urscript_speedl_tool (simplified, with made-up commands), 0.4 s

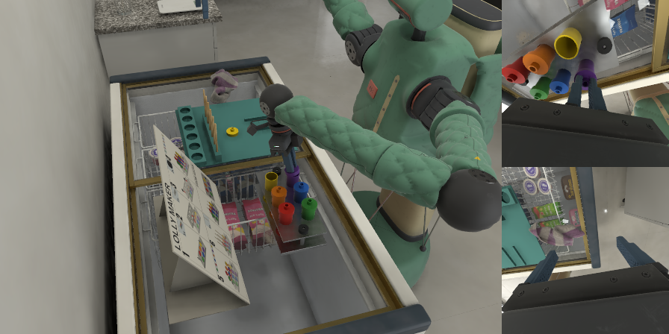R -189 633 1605, 0 100 0, -32 0 95, 110. L 114 793 883, 23 97 -10, 40 0 92, 13. Base. Camera 906, 0 67 74, 100 0 0

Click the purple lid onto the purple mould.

right: speedl(in_tool([0.000, 0.000, 0.000, 0.00, 0.00, 0.00]), a=5)
right: rq_move(0)
left: speedl(in_tool([-0.011, 0.000, 0.009, 0.00, 0.11, 0.00]), a=5)
left: rq_move(255)
set_base([0.000, 0.000, 0.000])
